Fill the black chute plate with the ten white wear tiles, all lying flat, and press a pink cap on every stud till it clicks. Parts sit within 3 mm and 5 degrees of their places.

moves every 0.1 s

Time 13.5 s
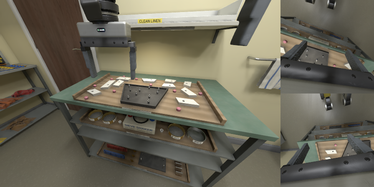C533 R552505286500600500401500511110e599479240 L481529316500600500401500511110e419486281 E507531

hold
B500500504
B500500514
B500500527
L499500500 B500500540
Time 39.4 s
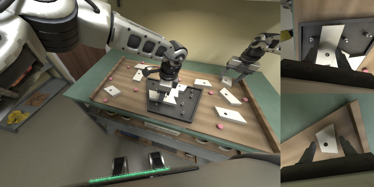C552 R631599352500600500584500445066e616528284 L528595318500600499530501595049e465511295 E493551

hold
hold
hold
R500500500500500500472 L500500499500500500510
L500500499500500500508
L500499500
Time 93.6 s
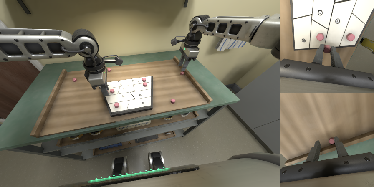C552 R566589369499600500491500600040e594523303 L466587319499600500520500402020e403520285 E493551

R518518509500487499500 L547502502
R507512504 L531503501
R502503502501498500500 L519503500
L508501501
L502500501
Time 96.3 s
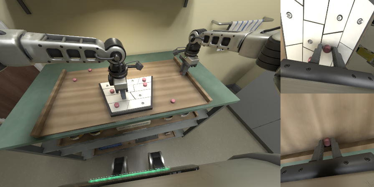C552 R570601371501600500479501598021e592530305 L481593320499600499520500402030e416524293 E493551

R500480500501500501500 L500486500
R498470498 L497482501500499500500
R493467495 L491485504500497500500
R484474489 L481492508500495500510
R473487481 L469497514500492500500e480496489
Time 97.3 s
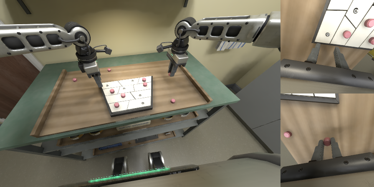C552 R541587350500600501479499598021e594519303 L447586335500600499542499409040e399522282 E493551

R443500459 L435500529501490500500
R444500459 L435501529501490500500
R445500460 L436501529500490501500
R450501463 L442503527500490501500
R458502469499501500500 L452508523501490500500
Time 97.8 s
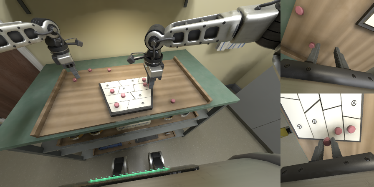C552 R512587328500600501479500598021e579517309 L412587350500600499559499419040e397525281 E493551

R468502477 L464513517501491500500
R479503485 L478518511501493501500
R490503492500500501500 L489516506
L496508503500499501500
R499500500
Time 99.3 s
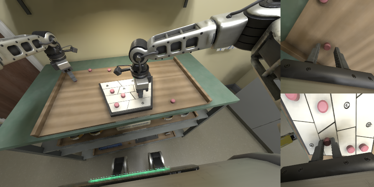C552 R501594322501600501480499598021e570519312 L401599355500600500567500426040e401532285 E493551

L500507501
R501503500 L499507501
R501498500 L499505501
R500497500499500500490 L500503500
hold
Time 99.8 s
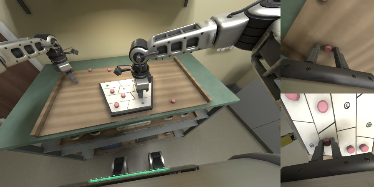C552 R501594321501600501480500598021e570519311 L401601355500600500567500426040e401533284 E493551

hold
hold
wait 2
R500497500500500500510 L500500500501500500473
hold
hold
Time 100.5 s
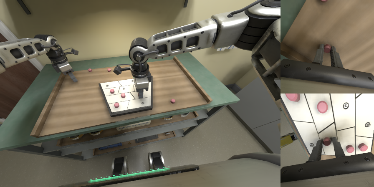C552 R501593321500600501480499598031e570519312 L401601355500600501567500426020e400533284 E493551

L500500500
R501496500 L500493500
R501486500 L499480500499500500492
R507482499500495500500 L503470499
R518486498500487500500 L511466497
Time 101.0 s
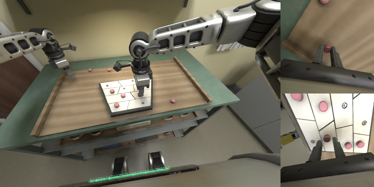C552 R503588321500600501477500597031e572516311 L401594355500600500567500426020e400530284 E493551

R535493496500475500509 L523474493
R553498494500462500500e550499482 L538487488
R565503492500454500500 L550497484
R568508492499451500500 L557500481e500492499
R559515493499457500500 L561501480e505491503
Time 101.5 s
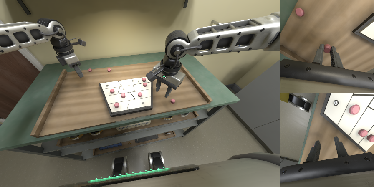C552 R531588318500600501420499560040e599518299 L423587348499600500567500426020e398524281 E493551

R543519494500468500500 L561500481
R525516496500480499500 L558501481
R510507499 L554502483
L543502486
R500500500 L529503491
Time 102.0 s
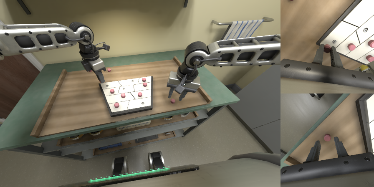C552 R544594316500600500405500531040e609522291 L453588339499600500567500425020e404522286 E493551

R500500500500500500500 L516502495
L506501498
hold
R499500500
hold
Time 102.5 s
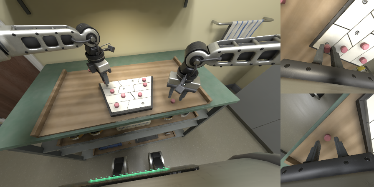C552 R544594316500600500405500531040e609522291 L457588338500600500567500426020e406522288 E493551

R500502500 L500503500500501500500
R500505500 L500509500
R500507500 L500512500
R500508500 L500512500
R500508500 L500512501
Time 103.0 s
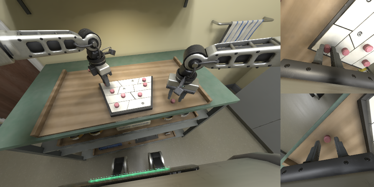C552 R544597316500600500405500531040e609523292 L457593338500600500566500425020e406525288 E493551

R500507500 L500512500
R500507500 L500510500
R500507501
R500507501 L500507500
R500506501 L500502500
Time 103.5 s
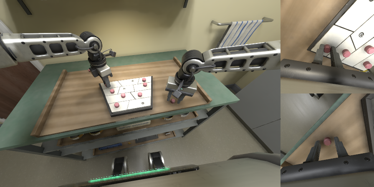C552 R543601317500600500405500531040e608525293 L457594338500600500566500425020e406525288 E493551

R500504501 L500500500
hold
hold
L500499500
L500498500
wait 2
R500500500500500500473 L500498500500500500510
hold
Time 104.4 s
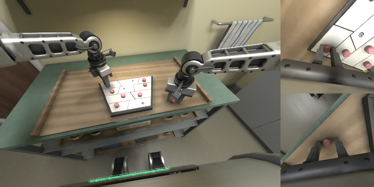C552 R544601316500600500405500531032e608525292 L457594338500600500566500425028e406525288 E493551

hold
hold
R500493500 L500496500
R500480500500500500492 L500486500
R494470498e499485499 L497482503501499499500
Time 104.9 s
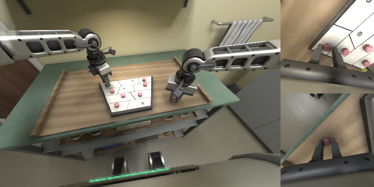C552 R544598316500600500405500531020e609524292 L457591338500600500566500425030e406524288 E493551

R483467497e491482506 L493485508502496498500
R467474494e476484518 L483492517504492496510
R451488491e461489529 L473497529506489494500
R440498490e450492533 L464500538508487492500
R437502489 L459500544509485492500
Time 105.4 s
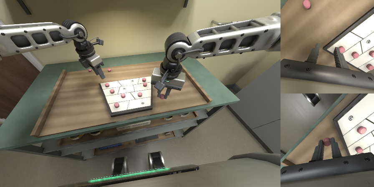C552 R523587313500600500405500531020e593516303 L446587350508599509577500436040e401524285 E493551

R446503489500501500500 L456499546510485493500
R461503492 L456500546510485494500
R477503496500500501500 L457503545511485495500
R490501499 L461507542511486496500
L468512534510488497500
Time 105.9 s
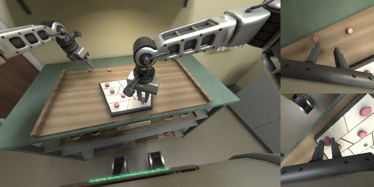C552 R505588309500600500405500532020e575517310 L422588374514594531592499460040e403530286 E493551

L479516523507491498500
L488514513504494499500
L496507505
hold
L501501500501500500500
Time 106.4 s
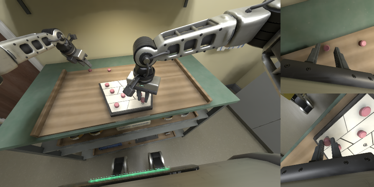C552 R505588309500600500405500531020e575517310 L416593380513592538595500469040e405534288 E493551

hold
L500500500
R500503500 L500501500
R500509501 L500505499
R500512501 L501508499
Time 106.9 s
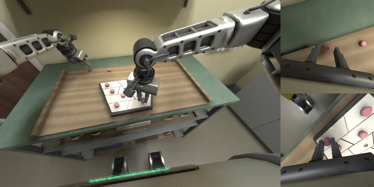C552 R505590309500600500405500531020e575518310 L416594380513591539595500469040e405535287 E493551

R500512500 L500508499
R501512500 L501507500
R500512500 L500507500
R500510500 L500508500
L500508501
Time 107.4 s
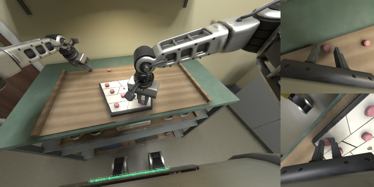C552 R505594310500600501405500532020e574520311 L416598380513591539595500469040e405537288 E493551

R500506500 L500508501
R500501500 L500506501
R500498500 L499504501
L500501500
hold
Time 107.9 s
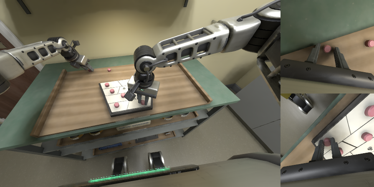C552 R505594309500600500405500532020e574520311 L416601380513591539595500469040e406538287 E493551

hold
hold
R500498500500500500510 L500500500500500500473
hold
hold
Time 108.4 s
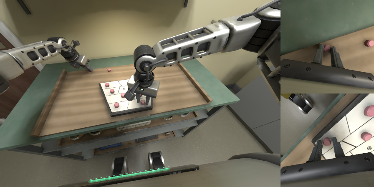C552 R505593310500600500405500532030e574520311 L416600380513591539595500469021e406538288 E493551

hold
R500495500 L500493500
R500486500 L500480501
R505480501e507487496 L502469499
R513480503e514486493 L507466495
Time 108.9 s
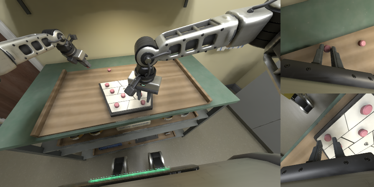C552 R506587310500600500405500532030e576517310 L417591380513591539595500469021e404535287 E493551

R525484508500500500510 L515474489
R540490513 L525488482
R552493516 L535498474e485488488
R557494517500499500500 L544500467e487486489
R557494518 L550500463
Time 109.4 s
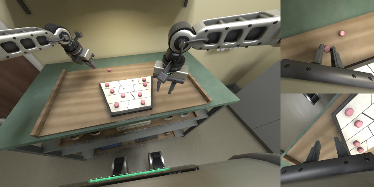C552 R531582318499600500405499531040e597515300 L434586367512591539595500469021e397527281 E493551

R555495517 L553501461
R546496515500499499500 L553501461
R531497510 L553500461499501500500
R517498506 L553500461
R507499503 L552501461
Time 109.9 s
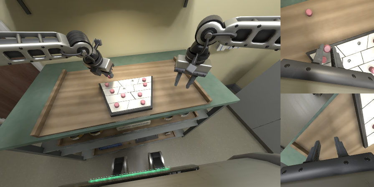C552 R549580324500600500405500530040e612519288 L463586345512591539595501468021e398523282 E493551

L547501465
L539501471e517494512
L529502479
L519503486
L510503492
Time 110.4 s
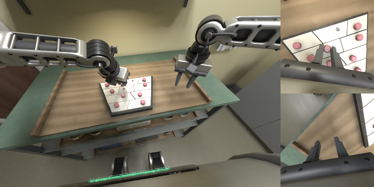C552 R549580324500600500405500530040e612519288 L480587333512591538595500469021e406521288 E493551

hold
L501500500
hold
hold
L500506500
L500511500
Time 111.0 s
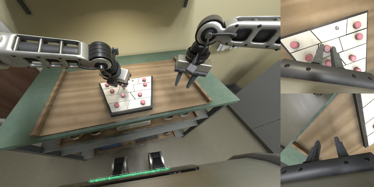C552 R549580324500600500405500530040e612519288 L480589333513592538595500468021e407522288 E493551

L500513500
L499512500501500499500
L500511501
L500511501
L501509501
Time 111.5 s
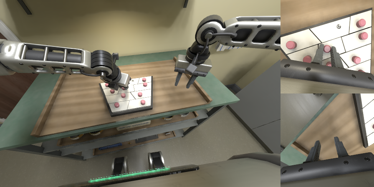C552 R549580324500600501405500530040e612519288 L480593333513591540595500469021e407525289 E493551

L501508501
L501504501
L500499500
R500500500 L500499500499501500490
hold
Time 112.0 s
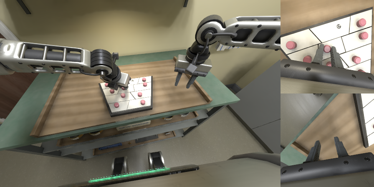C552 R549580323500600500405500530040e612519288 L480593333513591539595500468021e407525288 E493551

L501498500500500500500
hold
hold
hold
L501498500500500500510
hold
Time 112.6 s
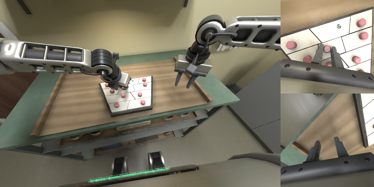C552 R549580323500600500405500530040e612519288 L480592333513591539595500468031e407525288 E493551

hold
L499501499
L499496500
L499486500
L497482505500498500500
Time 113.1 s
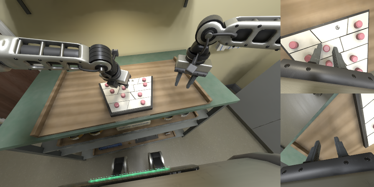C552 R549580323500600500405500530040e612519288 L480588333513591539595500469031e407523288 E493551

L491486513500494500500e501490499
L482493528500487500509
L471497545500481500500
L463501556500477500500
L460501561500476500500
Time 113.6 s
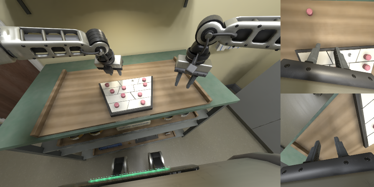C552 R549580323500600500405500530040e612519288 L466586354500591541600500500040e408522289 E493551

L460503560500476500500
L462508557500476500500
L467513549501479500500
L477516535501485501500
L487515520501491501500
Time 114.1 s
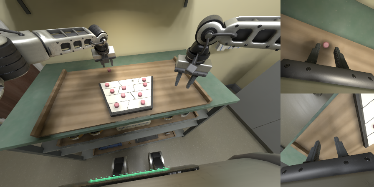C552 R549580323500600500405500530040e612519288 L449592379486592538594500535040e422529296 E493551

L495508508501496500500
L498502502
hold
hold
L501509500
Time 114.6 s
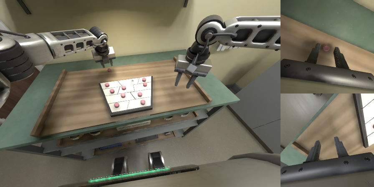C552 R549580323500600500405500530040e612519288 L448593381485591538593499537040e423531296 E493551

L500517500499500501500
L500519499
L500514500
L500508500
hold
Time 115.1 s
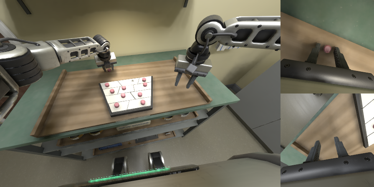C552 R549580323500600500405500530040e612519288 L448600380484592537593501537040e425535297 E493551

hold
L501500500501500500473
hold
hold
hold
L499498500
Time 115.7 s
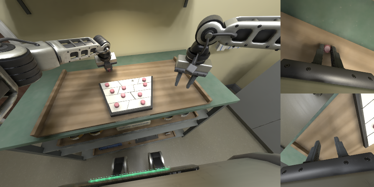C552 R549580323500600500405500530040e612519288 L449601380484591538593500537021e425535297 E493551

L499486500
L502473500
L508467494500499499500e497478500
L517469487
L531481475499498500500
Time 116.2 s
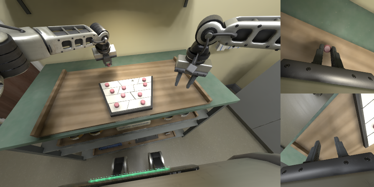C552 R549580323500600500405500530040e612519288 L452588378485591538592499538021e423526296 E493551

L545494465499497500500
L552500460
L554501458500498500500
L553501459500497500500
L550502462499497500500
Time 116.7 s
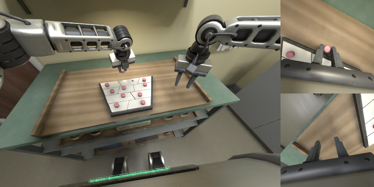C552 R549580323500600500405500530040e612519288 L479586357483591537591500542021e429522297 E493551

L537503471499498500500
L523503482500498500500
L510503492
L503501497
hold
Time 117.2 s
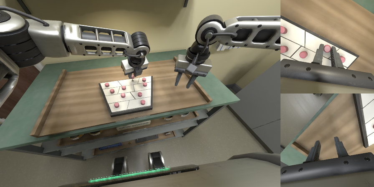C552 R549580323500600500405500530040e612519288 L491587348482591537589500545021e436522299 E493551

hold
hold
hold
L500506500499500500500
L500512500
L500514500
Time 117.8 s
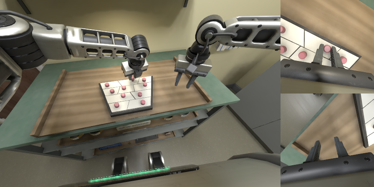C552 R549580323500600500405500530040e612519288 L490591348482592536589501545021e437523299 E493551

L500511500
L500511500
L500510501
L500509501
L500508501
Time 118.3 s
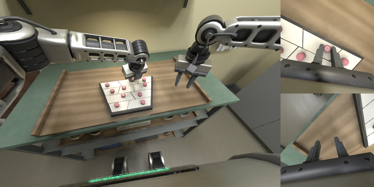C552 R549580324500600501405500530040e612519288 L490593348481591537589500545021e437525300 E493551

L500504500
L500500500
L500499499
hold
hold
L501499500500500500510
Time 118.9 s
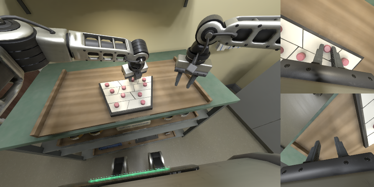C552 R549580323500600500405500530040e612519288 L490593348482591536589500545021e437525299 E493551

L501499500500500500509
L500498500
L500490500
L499480499
L493471495498500499500
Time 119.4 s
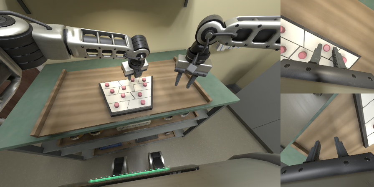C552 R549580323500600500405500530040e612519288 L491588348482591536589500545030e436523299 E493551

L485468489496500498540
L472476478493500496500
L459486468491500495500e450488483
L450491462490500495500e442493476
L446493459489500495500e441499470
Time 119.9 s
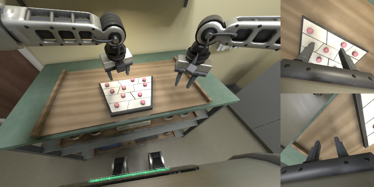C552 R549580323500600500405500530040e612519288 L473577334489596524590499545070e414516291 E493551

L444493457489500495500e442501463
L444493457489500496500
L448494460489500496500
L454495464489500495500
L466496474491500496500
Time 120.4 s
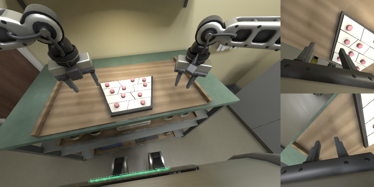C552 R549580323500600500405500530040e612519288 L445573313498600505590499544070e387518269 E493551

L479498484494500498500
L491499492
L497500497
hold
hold
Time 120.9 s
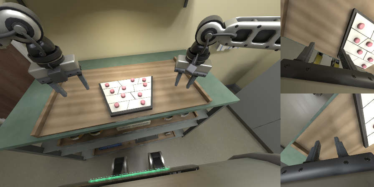C552 R549580323500600500405500530040e612519288 L440572308500600500590500544070e383519263 E493551

hold
hold
hold
hold
hold
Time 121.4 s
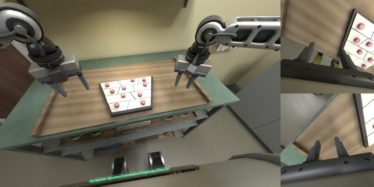C552 R549580323500600500405500530040e612519288 L440573308500600500590500544070e383519263 E493551

done
